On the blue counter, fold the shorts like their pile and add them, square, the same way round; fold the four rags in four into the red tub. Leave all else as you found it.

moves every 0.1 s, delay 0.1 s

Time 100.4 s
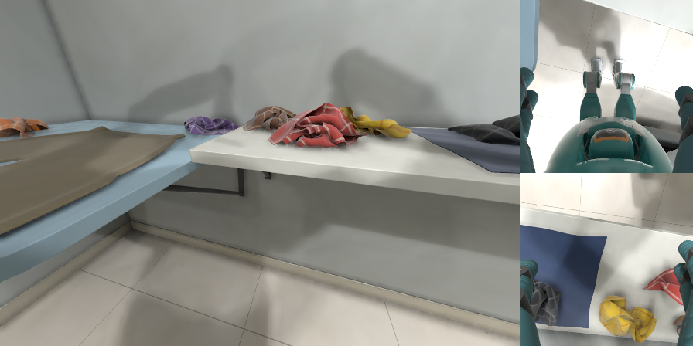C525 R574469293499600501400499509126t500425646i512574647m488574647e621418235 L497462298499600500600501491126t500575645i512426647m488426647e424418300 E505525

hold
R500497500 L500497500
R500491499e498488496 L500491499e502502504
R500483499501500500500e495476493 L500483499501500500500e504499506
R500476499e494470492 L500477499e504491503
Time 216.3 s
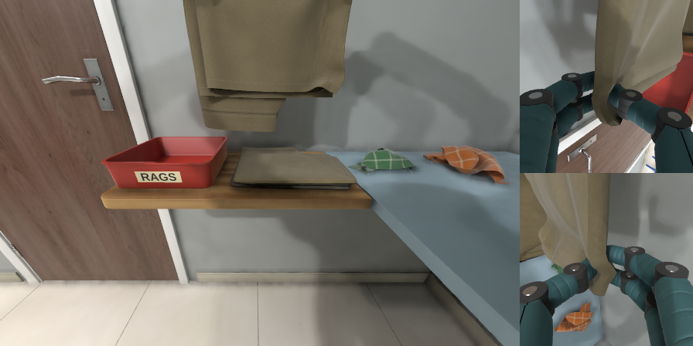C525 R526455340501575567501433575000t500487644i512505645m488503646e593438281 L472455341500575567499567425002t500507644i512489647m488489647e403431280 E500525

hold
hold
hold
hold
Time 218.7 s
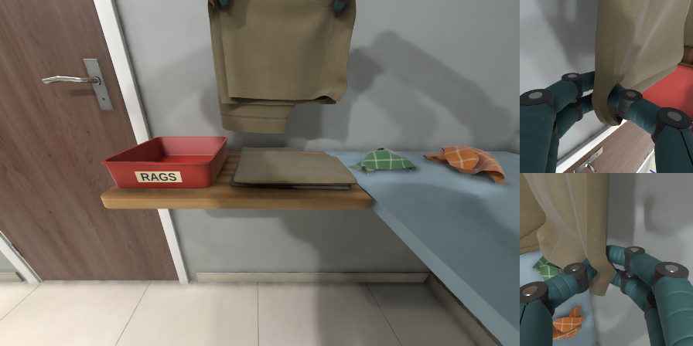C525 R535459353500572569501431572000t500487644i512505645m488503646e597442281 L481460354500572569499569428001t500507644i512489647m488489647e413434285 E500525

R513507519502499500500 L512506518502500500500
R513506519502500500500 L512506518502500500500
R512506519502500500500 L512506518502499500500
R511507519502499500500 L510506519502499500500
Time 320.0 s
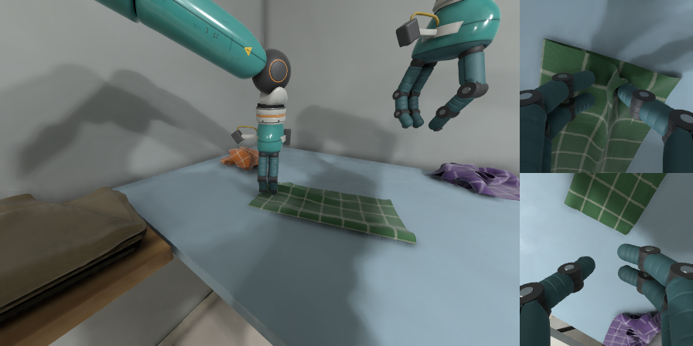C522 R570506327500600500484500599021t500481646i512518647m488519647e613455267 L506546345501600506518494598021t500520645i512481647m488482647e444458312 E510522

L502475495496505501500
L504478491498509501500
L505479488499512501500
L505479487500513500500
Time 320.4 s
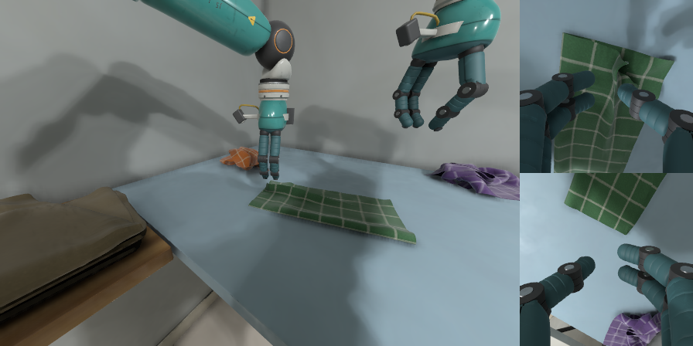C522 R570506327500600500484500599021t500481646i512518647m488519647e613455267 L507536343500600500526500597021t500520645i512481647m488482647e444454311 E510522

L505480487500513500500
L505481488500513500500
L505484490500511500500
L503489492500508500500
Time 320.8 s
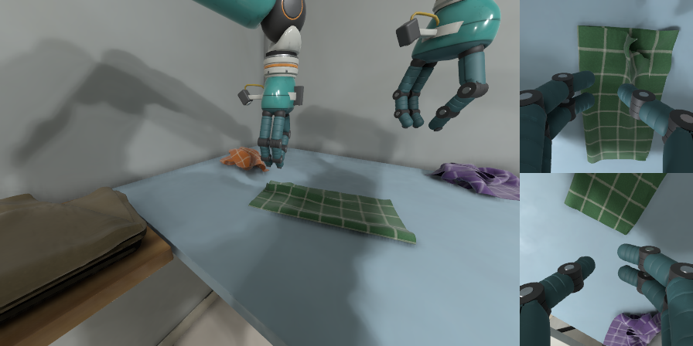C522 R570506327500600500484501599021t500481646i512518647m488519647e613455267 L510526338500600500545500589021t500520645i512481647m488482647e443448310 E510522

L501495496
hold
hold
L500503502499499500500t500504500i500496500m500496500
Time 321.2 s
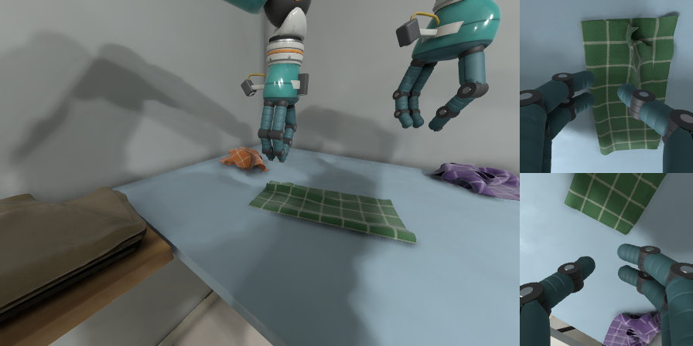C522 R570506327500600500484500599021t500481646i512518647m488519647e613455267 L510524336500600500551500586021t500520645i512481647m488482647e443447310 E510522

L500508504499498500500t500507500i500494500m500493500
L500513505500497500500t500506500i500494500m500494500
L500516507500496500500
L500517508500495500500
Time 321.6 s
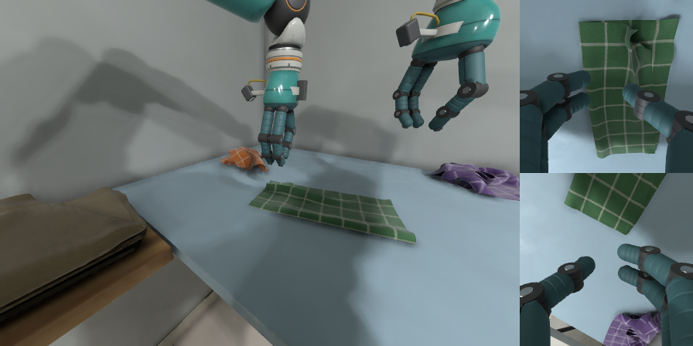C522 R570506327500600500484500599021t500481646i512518647m488519647e613455267 L510527337500600499549501587031t500525646i512477647m488476647e444449310 E510522

L501517508500495500500
L501517507500495500500
L500517507501496500500
L500516508501496500500
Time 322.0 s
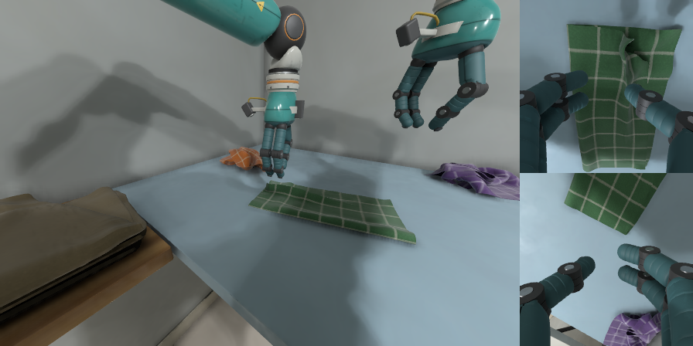C522 R570506327500600500484500599021t500481646i512518647m488519647e613455267 L511534340500600499542501591034t500526646i512475647m488475647e446454311 E510522

L500516508500495500500
L500513506500496500500
L500510504500498500500
hold
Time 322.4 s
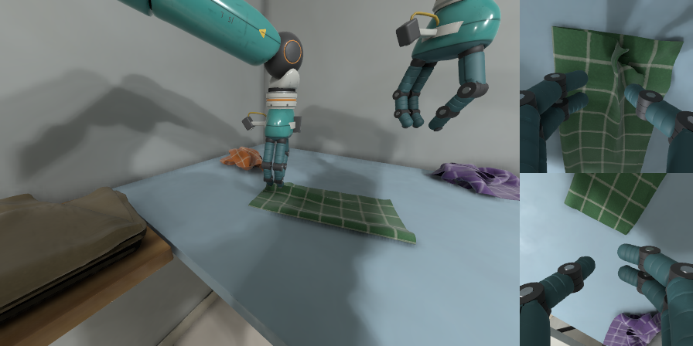C522 R570506327500600500484500599021t500481646i512518647m488519647e613455267 L511541343499600499536501593034t500526646i512475647m488475647e448458311 E510522

hold
L500500500
hold
hold
L499502501500499499500
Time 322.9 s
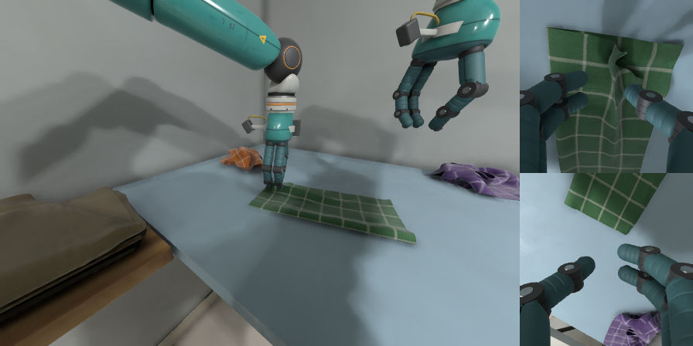C522 R570506327500600500484500599021t500481646i512518647m488519647e613455267 L511542344500600500536501593034t500526646i512475647m488475647e449459311 E510522

L498504502
L497507502
L496510502
L496511501
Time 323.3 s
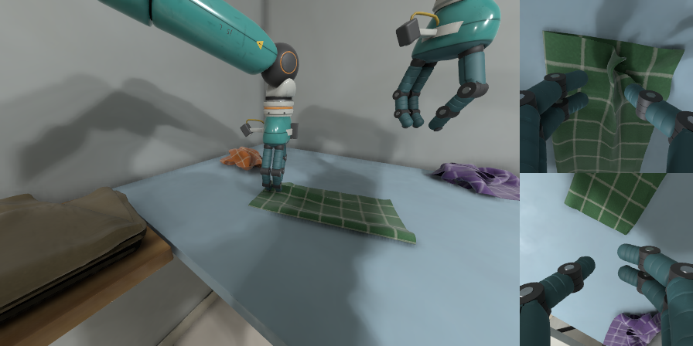C522 R570506327500600500484500599021t500481646i512518647m488519647e613455267 L510545345500600500535500594034t500526646i512475647m488475647e448460312 E510522

L498510500501500500500
L499507499e501500500
L500506498e502499500
L500503499
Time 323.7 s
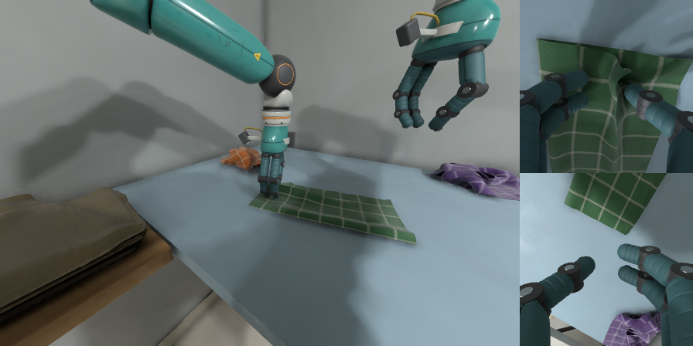C522 R570506327500600500484500599021t500481646i512518647m488519647e613455267 L509549345500600500535499594034t500526646i512475647m488475647e448462312 E510522

hold
hold
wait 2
L500501500
L500502500
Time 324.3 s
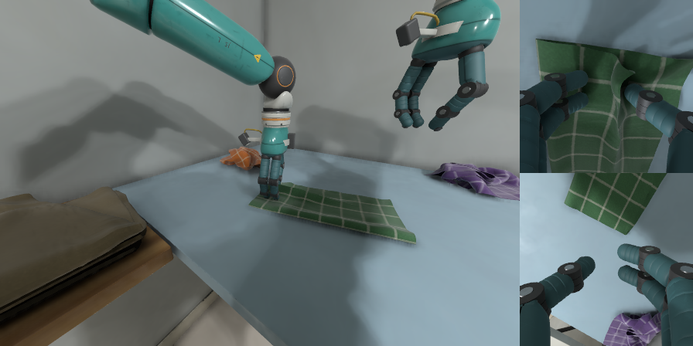C522 R570506327500600500484500599021t500481646i512518647m488519647e613455267 L509549345500600500535500594034t500526646i512475647m488475647e448462312 E510522

L500502500
L500502500
L500503500
L500503500
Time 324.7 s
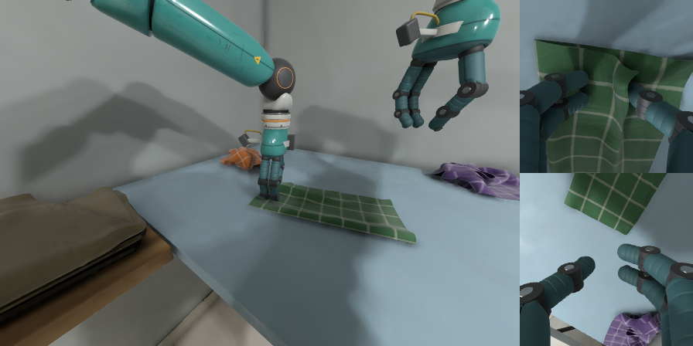C522 R570506327500600500484500599021t500481646i512518647m488519647e613455267 L509550345500600500535500594034t500526646i512475647m488475647e448462312 E510522

hold
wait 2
L500503500500499500500t500510500i500490500m500490500
L500502502500498500500t500521499i500479500m500479499
L500502503500497500500t500528498i500471499m500471498
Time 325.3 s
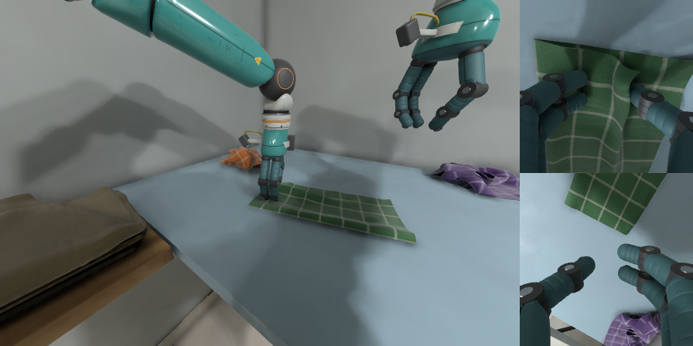C522 R570506327500600500484500599021t500481646i512518647m488519647e613455267 L509550345500600500534500594041t500530646i512472646m488472646e448463312 E510522

L500503503500497500500t500524498i500472499m500473498
L499503502500497500500t500507500i500479498m500484499
L499502502500497500500t500497501m500500501
L500502503500497500500m500507501
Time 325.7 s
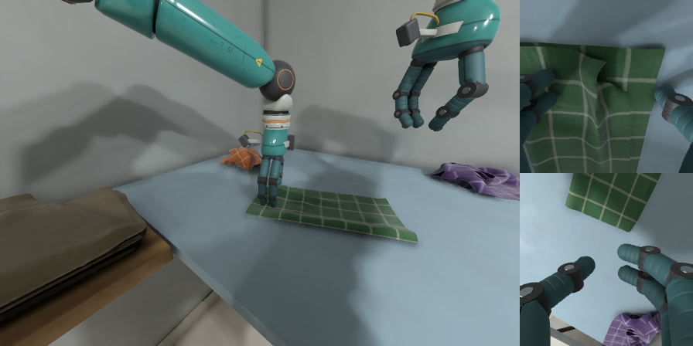C522 R570506327500600500484501599021t500481646i512518647m488519647e613455267 L509550346500600500530500595093t500553644i512443645m488444645e449463312 E510522

L500501504500497500500t500496501i500500501m500509502
L500502504500497500500i500505501m500509501
L500502504500497500500t500492500i500511502m500509501
L499503504501497500500t500480498i500521502m500517500
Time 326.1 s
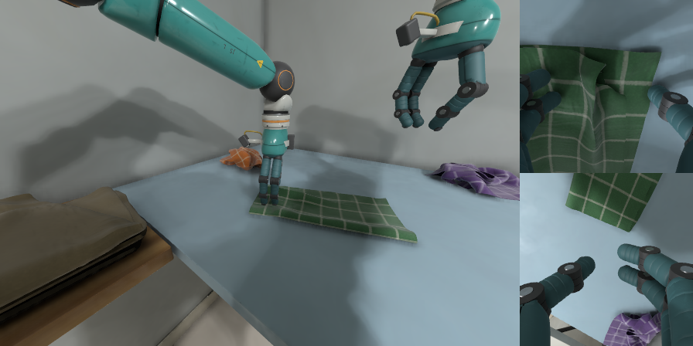C522 R570506327500600500484500599021t500481646i512518647m488519647e613455267 L509550348500600499526501597085t500548646i512443645m488449646e450464312 E510522

L499503503501497500500t500470495i500528500m500525499
L499503504501497500500t500475495i500526499m500523498
L500503504501497500500t500479494i500526496m500522496
L500502504501497500500t500489498i500517497m500514497
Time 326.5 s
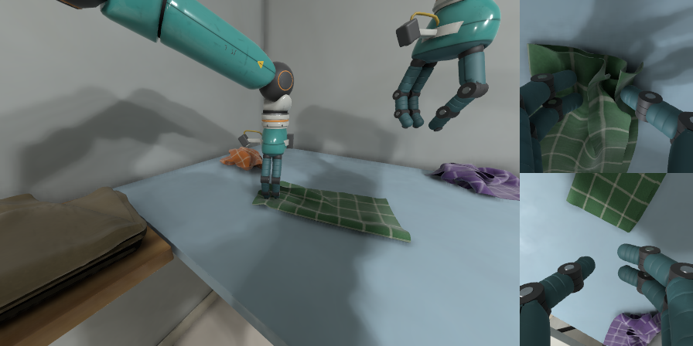C522 R570506327500600500484500599021t500481646i512518647m488519647e613455267 L509550349500600499521501598032t500519641i512468645m488473645e450464312 E510522

L500502504t500498502i500509500m500507500
L500501503500498500500t500503504i500502502
Lm500500502
Lt500503502
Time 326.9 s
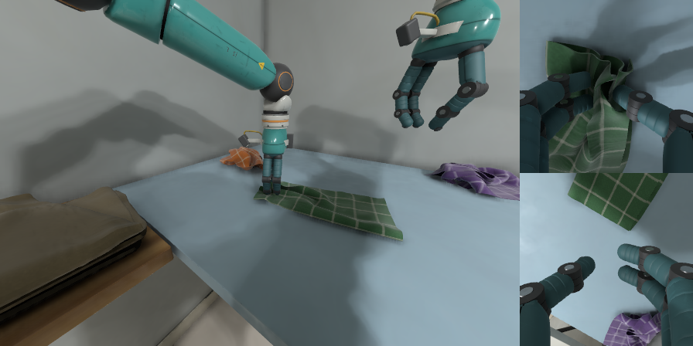C522 R570506327500600500484500599021t500481646i512518647m488519647e613455267 L509550350500600499518501598017t500515643i512480645m488482644e451465312 E510522

Li500499501
Lt500502501m500499501
Lt500502501
Lt500502501i500498501
Lt500502501m500498501
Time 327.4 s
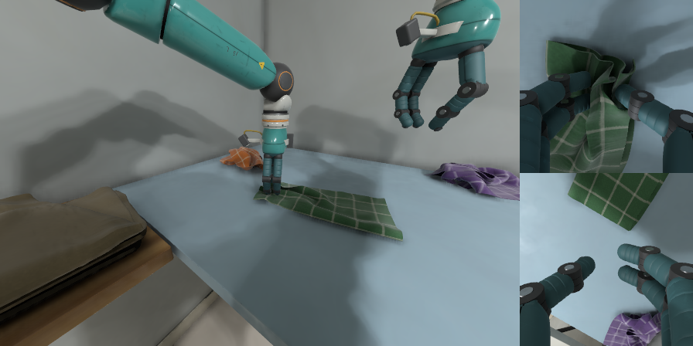C522 R570506327500600500484500599021t500481646i512518647m488519647e613455267 L509550350500600499518501598020t500517644i512480645m488482645e451465312 E510522

hold
L500502500
Li500498501
L500500500
L500497500t500503501m500498501
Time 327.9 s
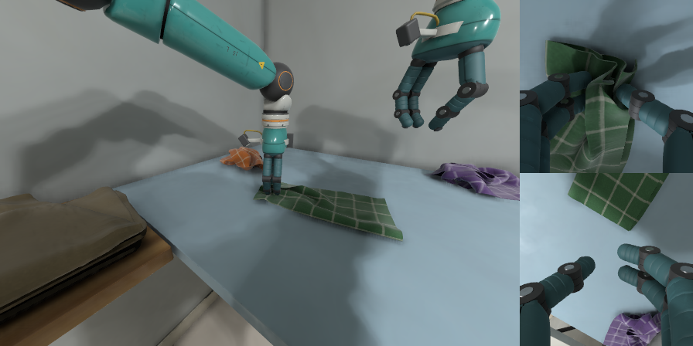C522 R570506327500600500484500599021t500481646i512518647m488519647e613455267 L509550350500600500518501598021t500518645i512479645m488481646e451465312 E510522

L500493500t500504501m500497501
L500486500t500505501i500499501
L500481500t500504500m500498500
L500479500
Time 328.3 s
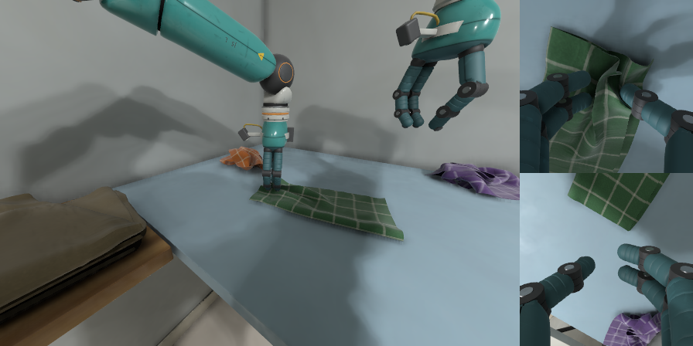C522 R570506327500600500484500599021t500481646i512518647m488519647e613455267 L509546350500600500518500598028t500523646i512477646m488478647e450463311 E510522

L500480500m500499500
L499484500
L500488500
hold
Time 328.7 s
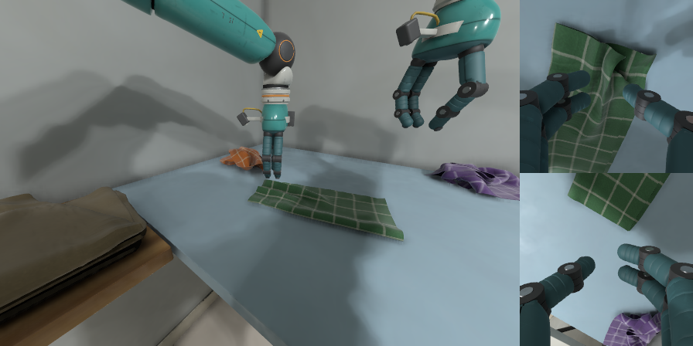C522 R570506327500600500484500599021t500481646i512518647m488519647e613455267 L508538350500600500518500598030t500524645i512477647m488478647e449458311 E510522

L500499499
hold
hold
R499501501500501501500t500496500i500504500m500503500 L498498500501504499500
R498503502500502502500 L495497500501509499500
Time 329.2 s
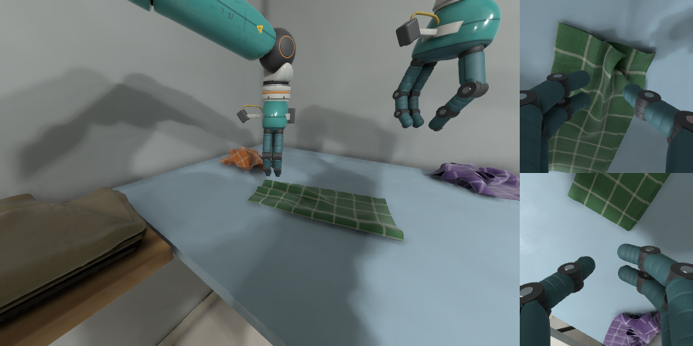C522 R570506327500600500484500599021t500481646i512518647m488519647e613455267 L509537350500600500518500598030t500524645i512477647m488478647e449457311 E510522

R496504502501502503500i500503500m500503500 L492495500501513499500
R495505503501503503500 L490494499501516498500
R496506503500503503500 L489492500501518498500
R495506503500503503500 L489493500501518498500
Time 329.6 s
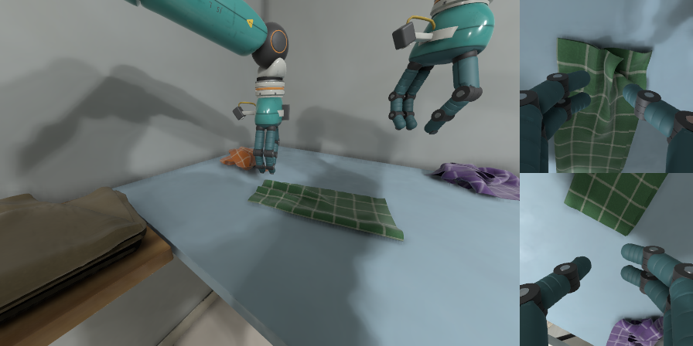C522 R568508328497600501487499599028t500477646i512522647m488522647e614456267 L505535350502600501536498593030t500524645i512477647m488478647e443455311 E510522

R495506503500504504500 L490493499502518498500
R495506503500504504500 L489493499502518498500
R495506503500503503500 L489493499501518498500
R495506503501503503500 L489493499501518498500
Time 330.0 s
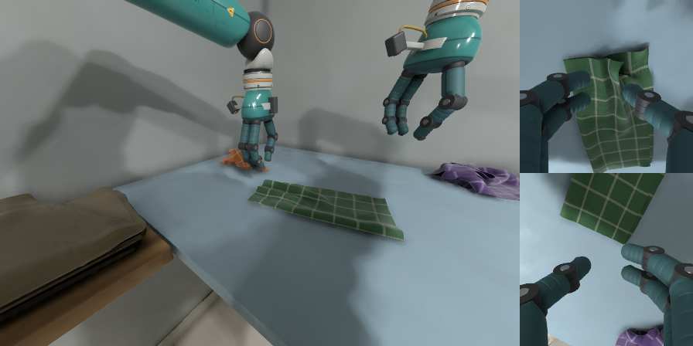C522 R566510329491600501493499600028t500477646i512522647m488522647e613458268 L501531350506600502560495580030t500524645i512477647m488478647e436454311 E510522

R495505503501503504500 L489493500501518499500
R496505503500503504500 L489493500502517499500
R496506503500504504500 L490493499502517498500
R495506503500504503500 L490493499501518498500
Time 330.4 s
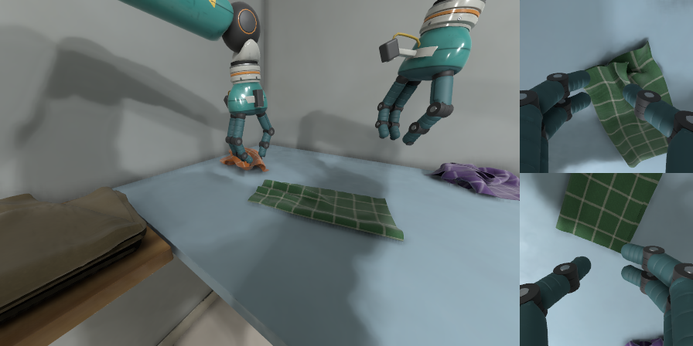C522 R564513331486599502497498600028t500477646i512522647m488522647e614460268 L496528349509600502580492560030t500524645i512477647m488478647e429453310 E510522

R495505503501503503500 L489492500501518498500
R495506503501503504500 L489492500501518498500e487495496
R496506503500503504500 L489493499501518498500
R496506503500504503500 L489493499502518498500
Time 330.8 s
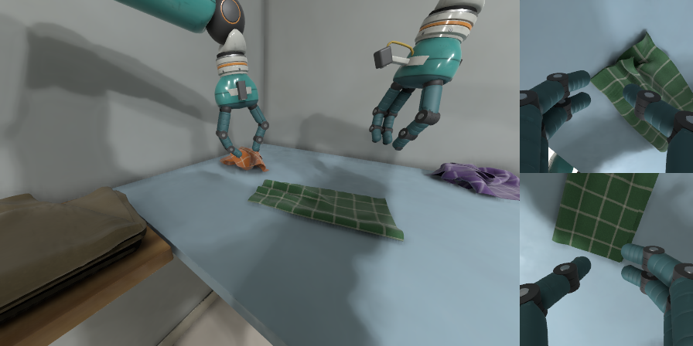C522 R561515332481598503503497600028t500477646i512522647m488522647e614462268 L491525349512599501593488536030t500524645i512477647m488478647e423452309 E510522

R495505503500504503500 L489493500502518498500
R494505503500503504500 L489493500501518499500
R494506503501503504500 L490493500501518499500
R494507503501503503500 L490493499502518498500
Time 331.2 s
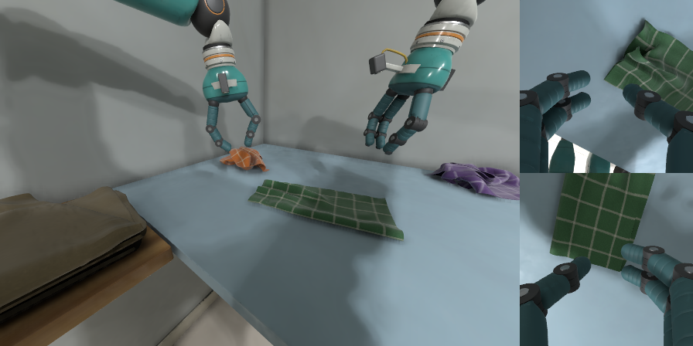C522 R559517334476597504509498600028t500477646i512522647m488522647e614464268 L487522349515599499599485508030t500524645i512477647m488478647e417451307 E510522

R492506503501503503500 L490493499502517497500
R491506504501503503500 L490495500503516496500
R491507504500503503500 L492498501505515494500
R491507503500503503500 L494501502508514492500
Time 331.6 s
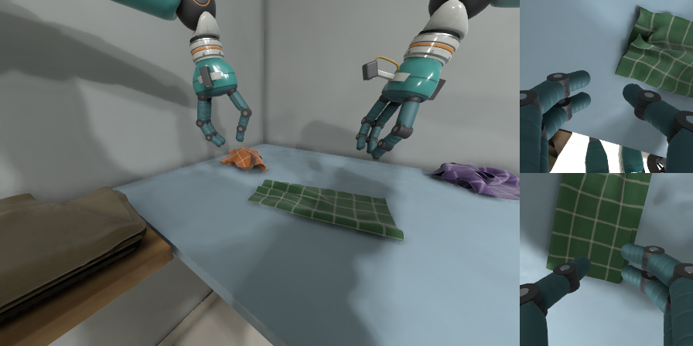C522 R556520335471596507513497599028t500477646i512522647m488522647e613467269 L482519349519598498596481482030t500524645i512477647m488478647e412452305 E510522

R491506503501503503500 L494502503509513491500
R491506503501503503500 L493502503509513491500
R491507504501503504500 L493502503509513491500
R492507504501503504500 L494502502508513491500
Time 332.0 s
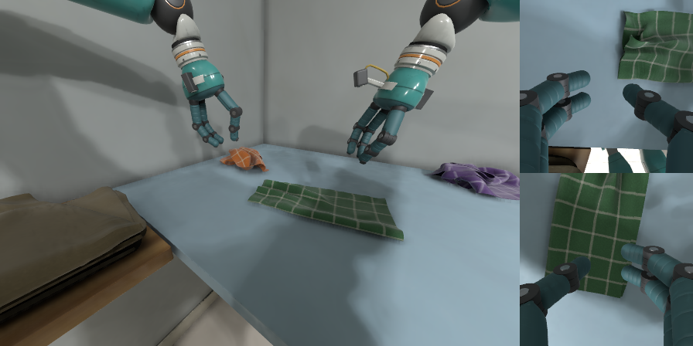C522 R552523337467594509518497598028t500477646i512522647m488522647e612469270 L480519350532595505587473459030t500524645i512477647m488478647e403455301 E510522

R492506504501503503500e499502501 L494502502508513491500
R491506503501503503500 L494502503509513490500
R491507503500504503500 L494503503509513490500e485507490
R491506504500503503500 L494503503508513491500
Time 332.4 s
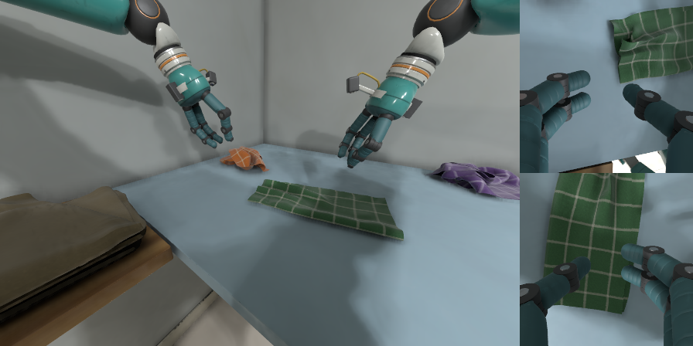C522 R548526339463592512523497597028t500477646i512522647m488522647e612471270 L477520351547588509572468439030t500524645i512477647m488478647e395459297 E510522

R492506504501503503500 L494502503508512491500
R492508503501503503500 L494503503509513491500
R491506503501503503500 L494502503509513491500
R491506503501503504500 L494503503509513491500
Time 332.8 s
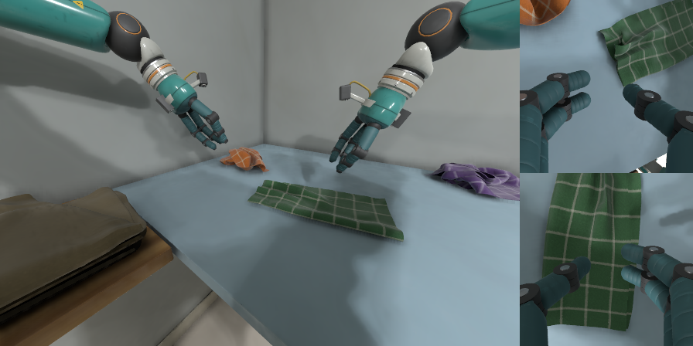C522 R544529340459590514528497596028t500477646i512522647m488522647e611474271 L475521352560579509554468422030t500524645i512477647m488478647e389463293 E510522

R491507503501503504500 L494503503509513490500
R491507503501503503500 L494503503509513490500
R491506504501503503500 L494503503509513491500
R491506504500503503500 L494503503508513491500
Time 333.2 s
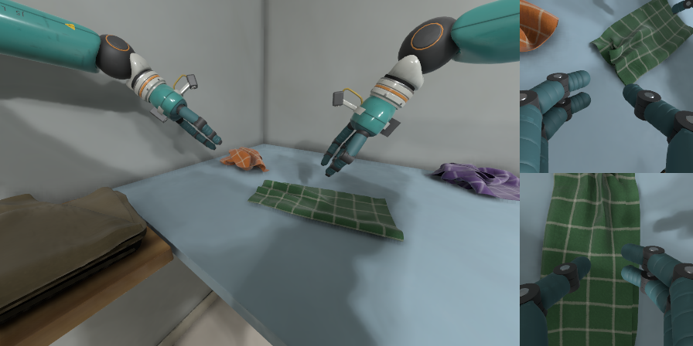C522 R540532342455588518532497595028t500477646i512522647m488522647e610477271 L473522353573568506533473409030t500524645i512477647m488478647e386470291 E510522

R492507503500503503500 L495503504508513491500
R491507503501503503500 L495503504509513491500
R491507503501503503500 L495502503509513491500
R491506503501503503500 L495502503509513491500
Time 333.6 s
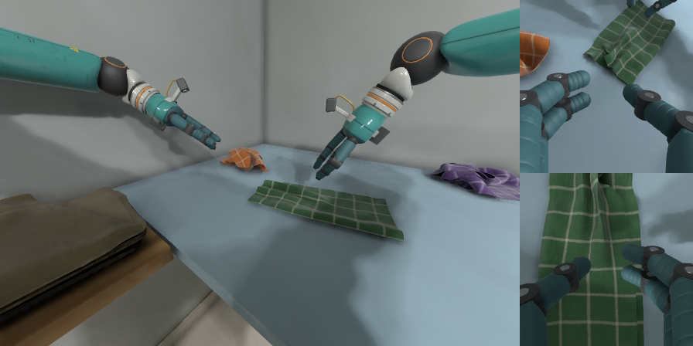C522 R536535344452585520537498593028t500477646i512522647m488522647e608480272 L471523355582557498510482402030t500524645i512477647m488478647e388479291 E510522

R493505503501503503500 L496503503508512492500
R494505502500503503500 L497502502506510493500e511521504
R494504502500502502500 L497501502505508494500e515535501
R495504502501502502500 L497502502505507495500e521543500
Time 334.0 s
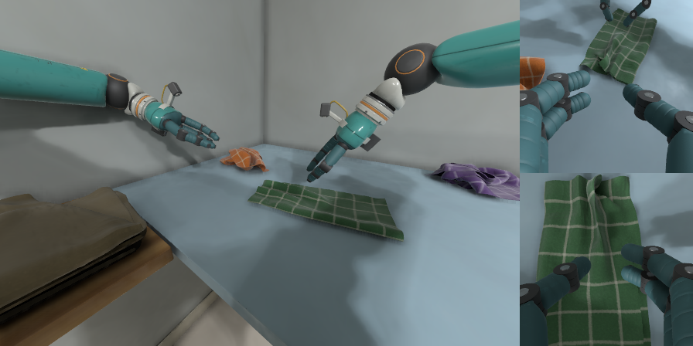C522 R532537345449583523541499591028t500477646i512522647m488522647e607482272 L469523356588547489491493401030t500524645i512477647m488478647e392487293 E510522

R496503504 L494504504504506496500e526541500
R496506505 L492507507e519526500
R499501504 L498502504500500500500
hold
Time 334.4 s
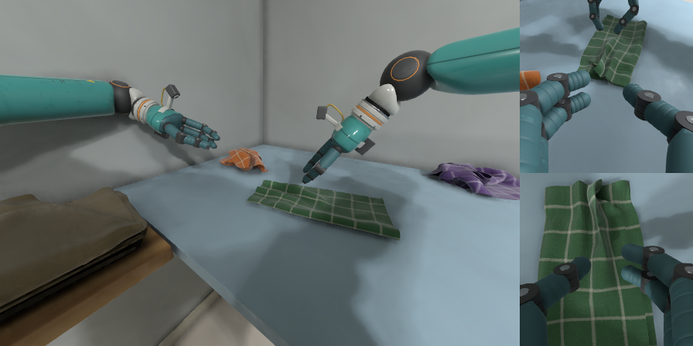C522 R531538346448582525543499590028t500477646i512522647m488522647e606484273 L470523355589544485484499401030t500524645i512477647m488478647e397498293 E510522

hold
hold
hold
L501502501
L504502499
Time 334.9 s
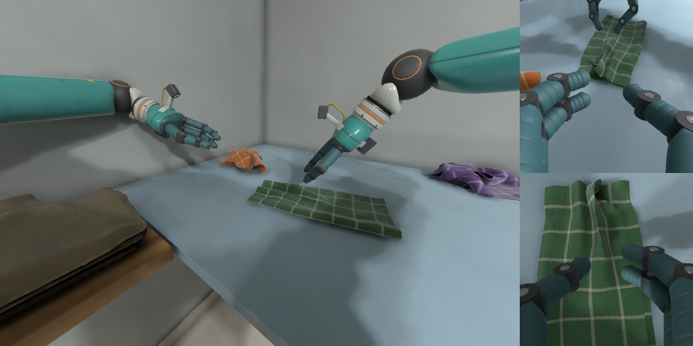C522 R531538346448582525543499590028t500477646i512522647m488522647e607484273 L470523355589544485483499401030t500524645i512477647m488478647e397498293 E510522

R499501501 L506501496
L506499495
hold
hold
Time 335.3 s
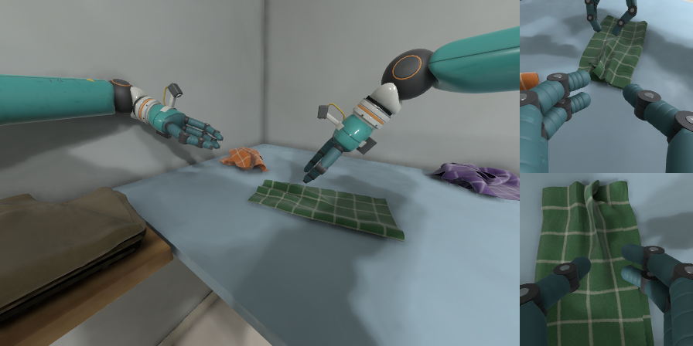C522 R531538345448582525543499590028t500477646i512522647m488522647e607483272 L472523353589544485484499401030t500524645i512477647m488478647e396498291 E510522

hold
hold
L506497499501500503500
L512494498502501507500
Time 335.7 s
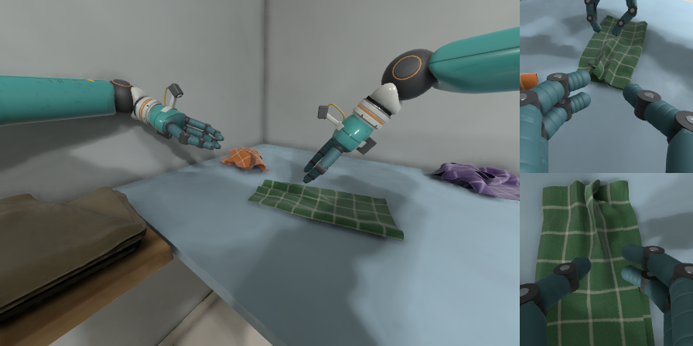C522 R531538345448582525543499590028t500477646i512522647m488522647e607483272 L472523353589544485484499401030t500524645i512477647m488478647e396498291 E510522

L517491498502502510500
L520490498502501513500
L516492496500499515500
L510494495498497514500
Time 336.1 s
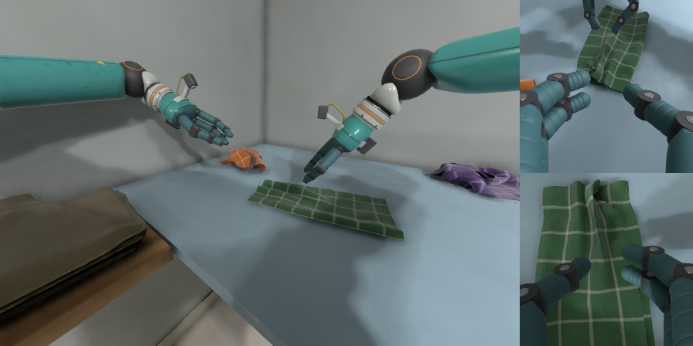C522 R531538346448582525543499590028t500477646i512522647m488522647e607483272 L479520353581556485482500402030t500524645i512477647m488478647e398493295 E510522

L506496496498496511500
L504497497499497509500
hold
hold
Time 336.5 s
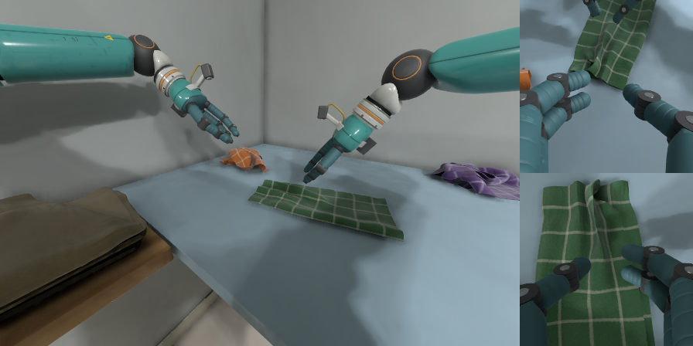C522 R531538346448582525543499590028t500477646i512522647m488522647e607483272 L482519351570570487488495401030t500524645i512477647m488478647e399487297 E510522

hold
hold
R497502501500499500500t500503499i500498499m500498499
R493504501500497500500t500507498i500495499m500495499
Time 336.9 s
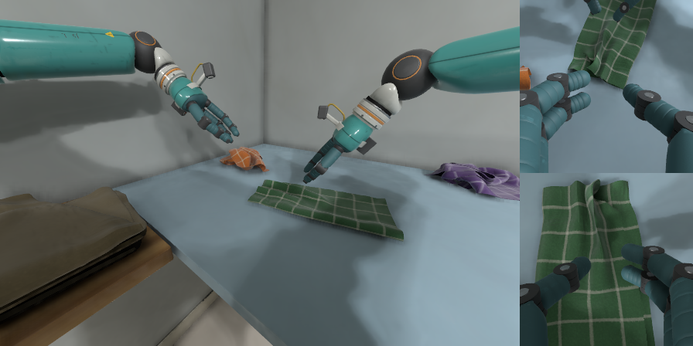C522 R531538346448582525543499590028t500477646i512522647m488522647e607483272 L482519351570571487488495401030t500524645i512477647m488478647e399486298 E510522

R489506501499495500500t500503499i500498499m500498499
R487507502499494500500t500505498i500496499m500495499
R485507502500494500500t500498501i500501501m500501501
R486508502500495500500
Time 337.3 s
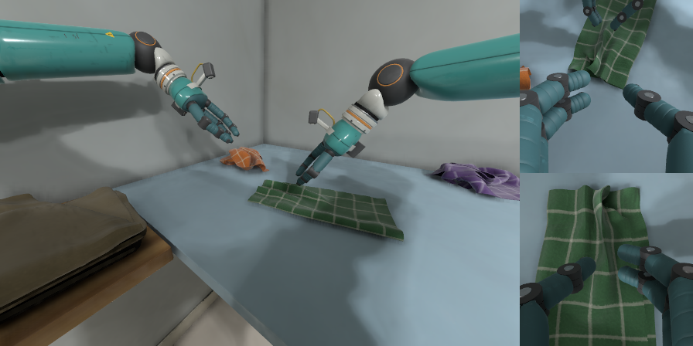C522 R526541346446582520536500593019t500482644i512518645m488518646e603486275 L482519351570571487488495401030t500524645i512477647m488478647e399486298 E510522

R488511502500497500500
R491513502
R494512501m500501500
R495509501t500499500
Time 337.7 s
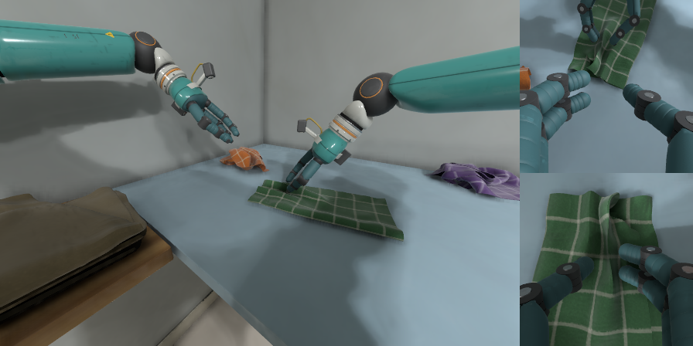C522 R521546347446582518532500595023t500480645i512520647m488519647e598489277 L482519351570571487488495401030t500524645i512477647m488478647e399486298 E510522

hold
hold
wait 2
Rt500505500i500495500m500495500
hold
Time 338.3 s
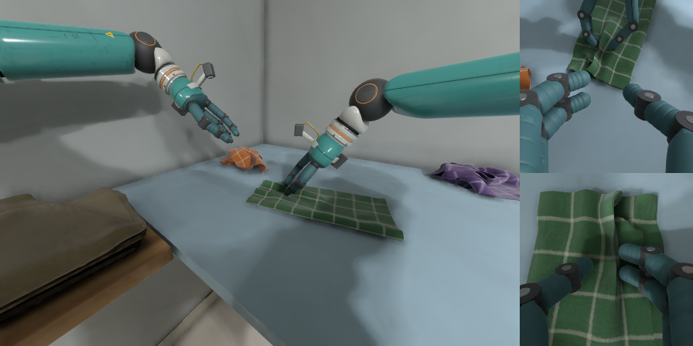C522 R520547347446582518532500595024t500479645i512520647m488520647e597490277 L482519351570571487488495401030t500524645i512477647m488478647e399486298 E510522

Ri500495500m500495500
Rt500505500i500495500m500495500
Rt500505500i500495500m500495500
Ri500495500m500495500
